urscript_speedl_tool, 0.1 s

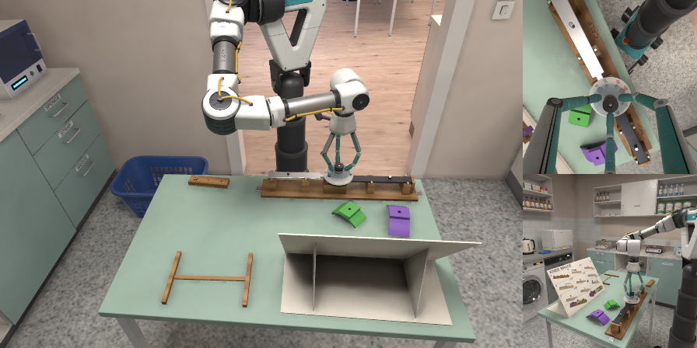R 208 763 935, 0 100 0, 88 0 47, 38, tips 0 -25 200, 22 13 199, -21 13 199. Base. Camera 877, -4 64 77, 100 7 0

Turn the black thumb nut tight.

speedl(in_tool([0.000, 0.000, 0.000, 0.04, -0.01, -1.55]), a=5)
rq_move(201)
set_thumb([0.000, 0.000, 0.000])
set_index([0.000, 0.000, 0.000])
set_middle([0.000, 0.000, 0.000])
set_base([0.000, 0.000, 0.00])
